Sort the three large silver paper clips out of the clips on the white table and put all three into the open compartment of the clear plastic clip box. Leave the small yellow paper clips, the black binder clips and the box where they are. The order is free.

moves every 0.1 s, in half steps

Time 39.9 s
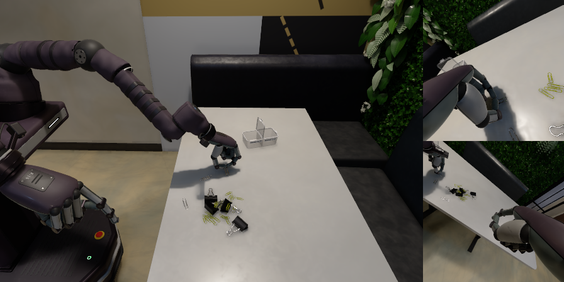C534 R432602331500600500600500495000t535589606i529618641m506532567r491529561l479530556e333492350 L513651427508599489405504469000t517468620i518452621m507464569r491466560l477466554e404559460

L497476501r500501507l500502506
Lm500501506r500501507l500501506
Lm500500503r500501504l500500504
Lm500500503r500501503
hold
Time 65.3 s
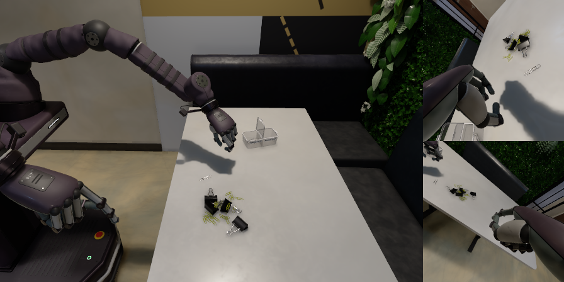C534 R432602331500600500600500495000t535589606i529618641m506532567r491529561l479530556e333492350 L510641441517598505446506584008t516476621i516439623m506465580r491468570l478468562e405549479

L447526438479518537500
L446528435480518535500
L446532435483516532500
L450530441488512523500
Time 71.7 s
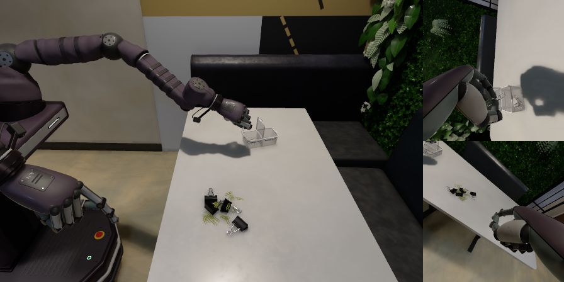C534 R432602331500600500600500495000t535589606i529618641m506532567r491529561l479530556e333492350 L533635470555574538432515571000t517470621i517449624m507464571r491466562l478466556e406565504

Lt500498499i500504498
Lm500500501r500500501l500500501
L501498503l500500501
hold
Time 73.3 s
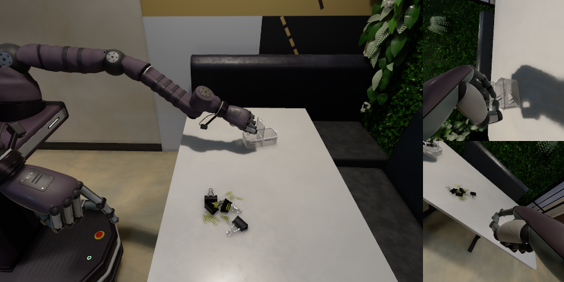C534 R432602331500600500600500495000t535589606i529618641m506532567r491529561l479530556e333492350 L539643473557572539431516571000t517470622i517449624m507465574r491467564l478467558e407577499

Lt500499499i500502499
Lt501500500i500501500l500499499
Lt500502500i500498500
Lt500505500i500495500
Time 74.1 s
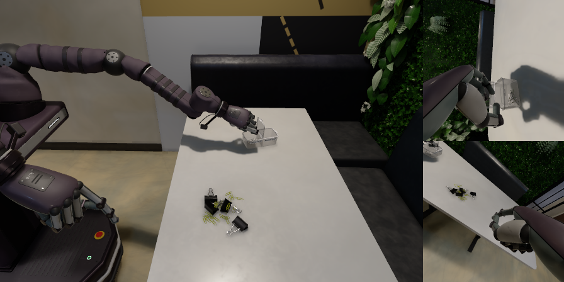C534 R432602331500600500600500495000t535589606i529618641m506532567r491529561l479530556e333492350 L539643473557572539431516571009t516476622i516440623m507465578r491468568l478468561e407577499

hold
Lm500500501
Lr500500501
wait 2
L490480499t499510501i499488500
L478460497t498512501i499487500
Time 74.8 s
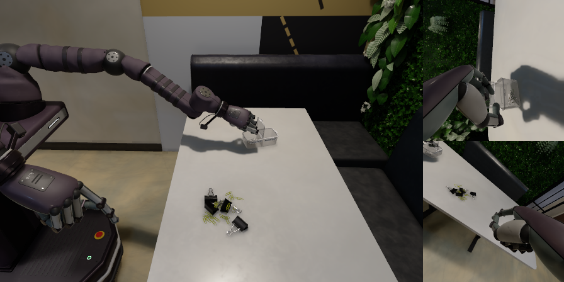C534 R432602331500600500600500495000t535589606i529618641m506532567r491529561l479530556e333492350 L539643473557572539431515571012t516478622i516438623m507465579r491468570l478468562e407577499

L461434497497500503500t498511500e493412544
L446420498496500507500e486384548
L431412504490500518500
L420414506482502528500t501501500
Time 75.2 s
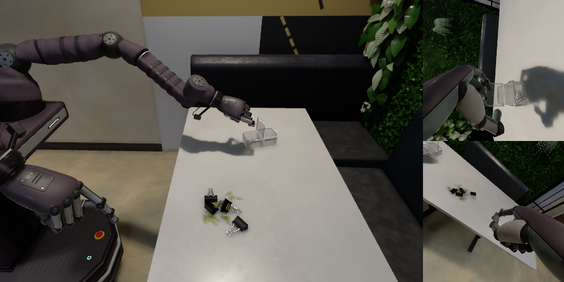C534 R432602331500600500600500495000t535589606i529618641m506532567r491529561l479530556e333492350 L532631472555575537431515571028t514489622i515427623m507465579r491468570l478468562e405560507

L416418511480502533500
L416426516478502535500t501500500
L427438517482500528500
L440448515487500519500
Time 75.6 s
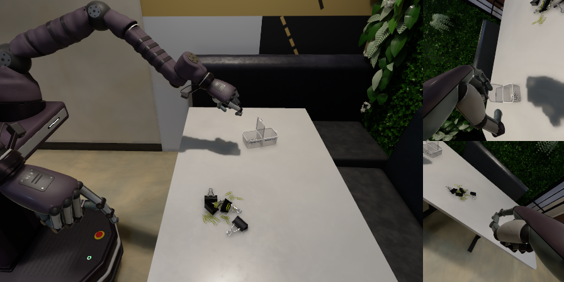C534 R432602331500600500600500495000t535589606i529618641m506532567r491529561l479530556e333492350 L518620473541587527430511571028t515490622i515427623m507465579r491468570l478468562e398535506

L460466512492500512500
L477482505
hold
hold
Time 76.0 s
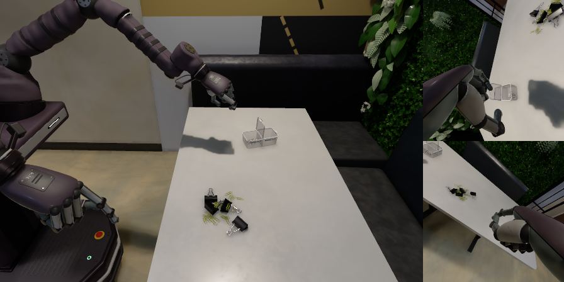C534 R432602331500600500600500495000t535589606i529618641m506532567r491529561l479530556e333492350 L513616474537590524430510570028t515489622i515427623m507465579r491468570l478468562e395527503

hold
hold
hold
hold
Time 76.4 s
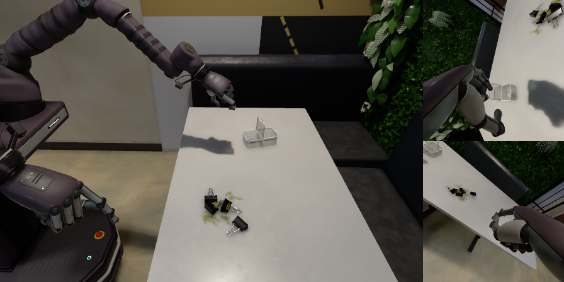C534 R432602331500600500600500495000t535589606i529618641m506532567r491529561l479530556e333492350 L513616474536590524430510570028t515489622i515427623m507465579r491468570l478468562e395527502

hold
hold
hold
L497500501
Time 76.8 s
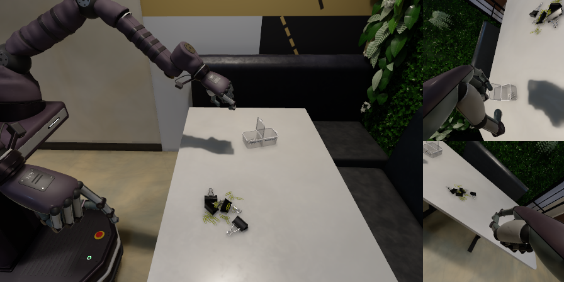C534 R432602331500600500600500495000t535589606i529618641m506532567r491529561l479530556e333492350 L513616474536590524430510570028t515489622i515427623m507465579r491468570l478468562e395527502

hold
hold
hold
hold
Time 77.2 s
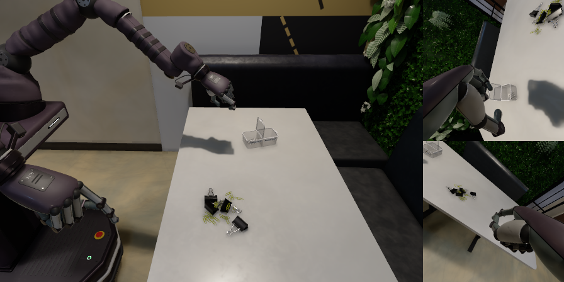C534 R432602331500600500600500495000t535589606i529618641m506532567r491529561l479530556e333492350 L513616474536590524430510570028t515489622i515427623m507465579r491468570l478468562e395527502

done
